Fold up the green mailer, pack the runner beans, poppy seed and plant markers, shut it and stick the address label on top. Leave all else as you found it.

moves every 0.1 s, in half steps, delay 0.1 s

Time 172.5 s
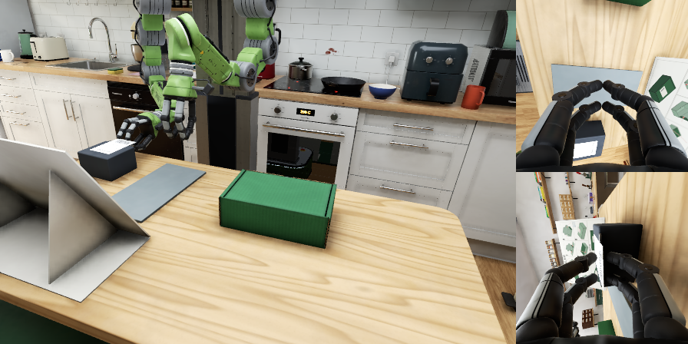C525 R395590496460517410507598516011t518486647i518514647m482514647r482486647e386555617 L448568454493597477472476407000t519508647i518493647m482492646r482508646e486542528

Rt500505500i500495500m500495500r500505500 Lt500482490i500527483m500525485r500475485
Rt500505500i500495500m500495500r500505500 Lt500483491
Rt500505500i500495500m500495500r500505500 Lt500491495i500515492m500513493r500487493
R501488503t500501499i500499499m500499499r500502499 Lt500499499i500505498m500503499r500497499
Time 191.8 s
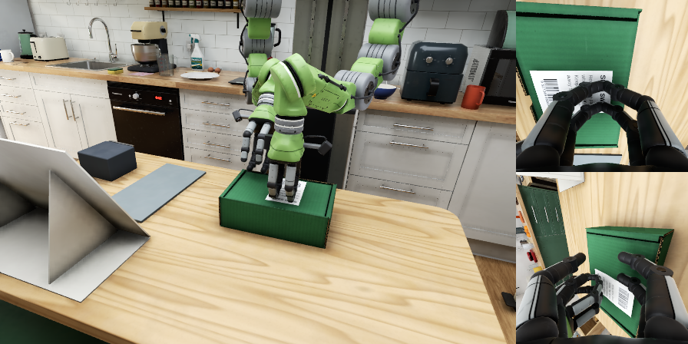C525 R498577426479571433522571567046t519469647i518531647m482531646r482469647e502557542 L515586405499600496470495405000t519506644i518496644m482495644r482505644e564539466

R493538491 L507516505
R502524501 L514512502
R503514503m500502501 L523510501
Ri500505501 L525508517
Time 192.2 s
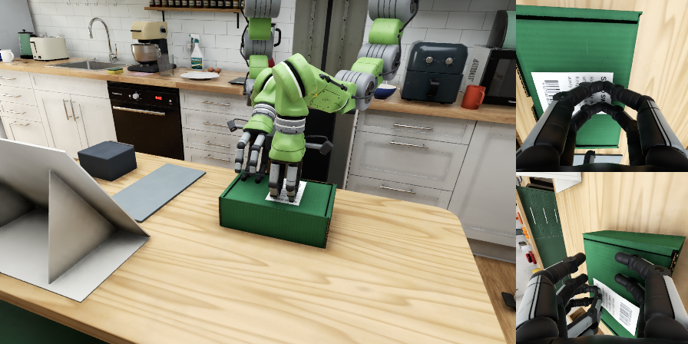C525 R496582424478571433522571567041t519469647i518526646m482527645r482469647e503558540 L517586405499600496469496405000t518506644i518496644m482495644r482505644e565539466

Ri500507501m500506502 L522510536
Ri500508501m500507502 L517510547
Ri500509501m500508502 L517510551
Ri500509502 L517510551
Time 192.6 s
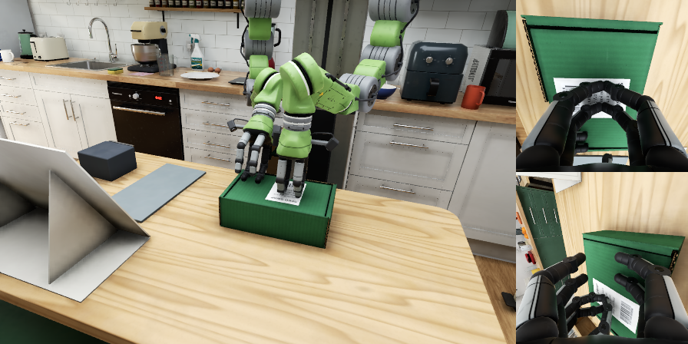C525 R496582424479571433522570567041t519469647i518526646m482527646r482469647e503558540 L521586412498600496470495405000t519507645i518497645m482495644r482505644e569542471

Ri500510502m500509502 L516510548
Ri500511502m500510502 L516510548
Ri500511502m500510502 L511510546
Ri500512501m500511502 L487510536
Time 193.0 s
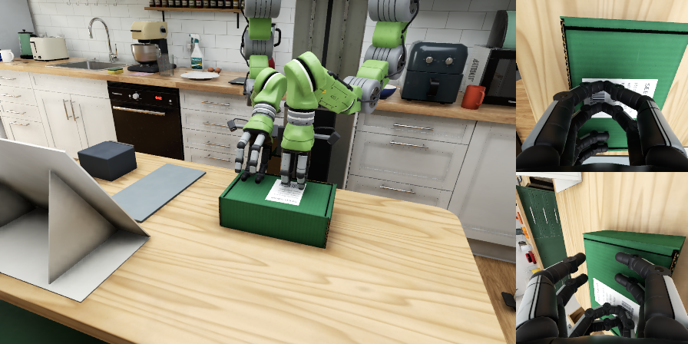C525 R496582424478571433522571567042t519469647i518527646m482528646r482469647e503558540 L524586422499600495470495405000t519506645i518497645m482495644r482505644e573545479

Ri500513501 L468508519
Rm500512502 L468508488
Ri500513502 L477508462
Ri500513502m500512502 L485506450
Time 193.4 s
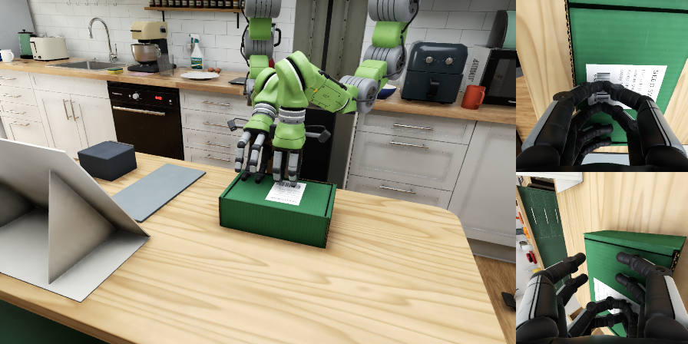C525 R496582423478570432522571567043t519469647i518529646m482528646r482469647e503558539 L518586423499600496470496405000t519506645i518496645m482495644r482505644e571544479

Ri500514502m500513502 L487506449
L486506446
Rm500513501 L486508448
Ri500514501m500513501 L487508449
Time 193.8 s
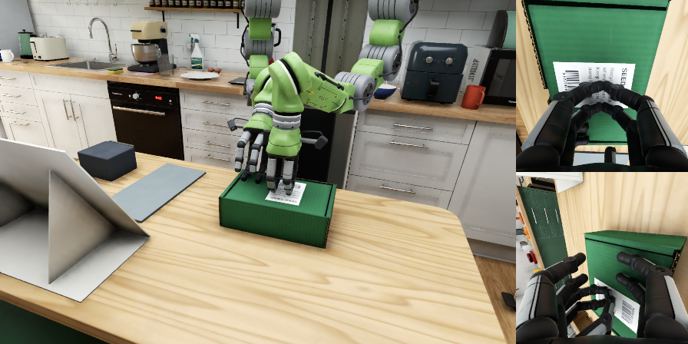C525 R496581423478570432522571567044t519469647i518529647m482529647r482469647e503558539 L515586412499600497470497405000t519506644i518496645m482495644r482505644e566541471

L489506454
Rm500514501 L494508473
Ri500515501 L500508491
hold
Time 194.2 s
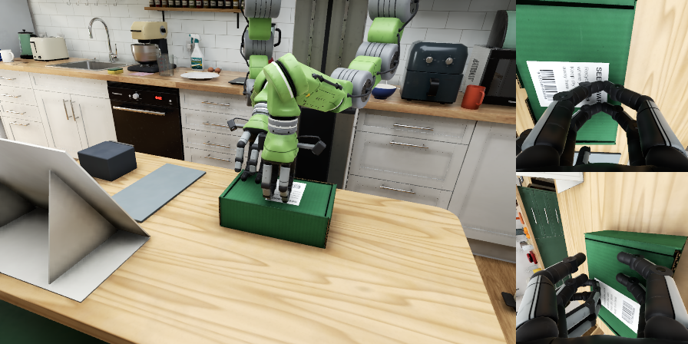C525 R496581423478570432522571567045t519469647i518530646m482530647r482469647e503558539 L512586405499600497470497405000t519506645i518496645m482495644r482505644e562537464

Rm500514501
R500508504 L505500498t500482490i500528483m500526484r500473484
R493474510 L519466497497500501500t500493495i500514491m500514492r500486492
R482442516m500513501 L538434497495500502500t500512501i500490500m500490500r500509500
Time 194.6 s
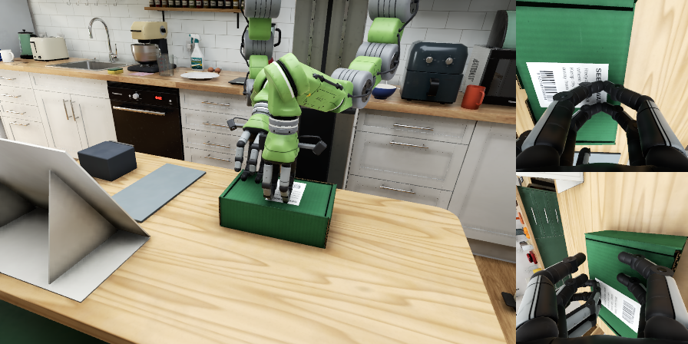C525 R495581423478571433522571567049t519469647i518534647m482534647r482469647e503558539 L513585404499600497470497405000t519506645i518496645m482495644r482505644e562537464

R467434527i500501500m500501500 L569436502489500504500t500522502i500474502m500475502r500524502
R455450537i500491499m500491499 L596454505485500504500t500522502i500473502m500475502r500525502
R450460539i500489499m500489499 L605466504485500504500i500481502r500518502
R447462536i500491499 L606468498485500504500i500492500
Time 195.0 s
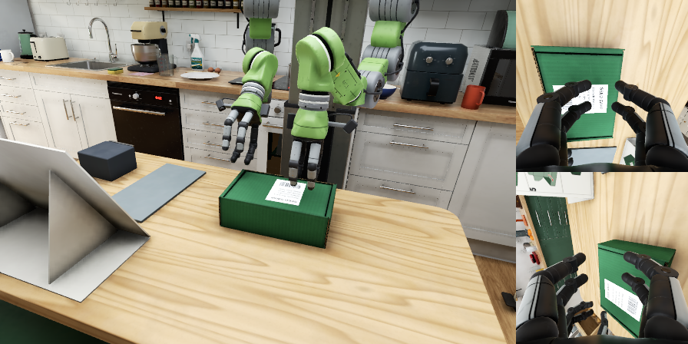C525 R487569429479571433522571567052t519469647i518537647m482537647r482469647e503556542 L529573403495599487470487406038t519528647i518474646m482473646r482527646e571538470

R446464533 L605470495486500503500
R451470529i500498500m500498500 L593474497487500501500
R471482518 L555484500
L519494502498500499500
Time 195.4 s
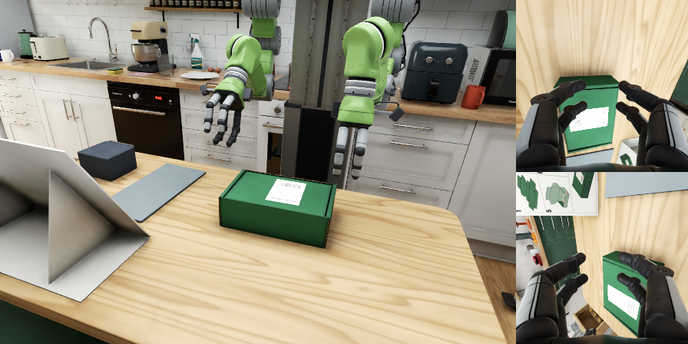C525 R476561436479571433522571567046t519469647i518531646m482532647r482469647e504554545 L549567402492597477471476408046t519531646i518469646m482469646r482531647e583541478

hold
hold
hold
R501498503
